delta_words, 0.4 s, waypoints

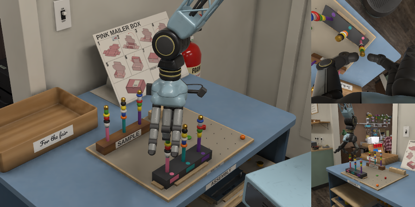R 43 737 1145, -1 100 -8, -13 -8 -99, 22, tips 0 -24 158, 30 122 159, 0 21 160, -30 123 159. Camera 919, 1 49 87, 100 -1 0

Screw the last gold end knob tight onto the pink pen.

R right 2 down 11 away 1 tipnear 1 ccw 42 open 1t500499500i500503497m500500500r500502498
